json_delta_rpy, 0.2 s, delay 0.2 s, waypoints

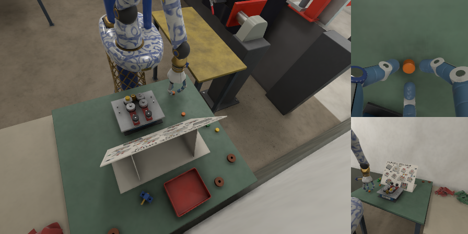R 411 129 35, 1 -1 -100, 100 4 1, 34, tips 0 -25 147, 21 12 147, -22 13 147. Base. Camera 914 -191 725, -42 31 -85, 42 90 12

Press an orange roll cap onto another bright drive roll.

{"arm": {"position": {"x": 0.2, "y": 0.0, "z": -16.2}, "rotation": {"roll": -0.2, "pitch": -0.1, "yaw": 0.6}, "grip": 0.15, "thumb": {"thumb_x": 0.0, "thumb_y": 7.4, "thumb_z": 0.0}, "index": {"index_x": -5.3, "index_y": -3.3, "index_z": 0.1}, "middle": {"middle_x": 5.9, "middle_y": -3.4, "middle_z": 0.0}}, "base": {"forward": -0.3, "left": 0.0, "turn_left": 0.0}}
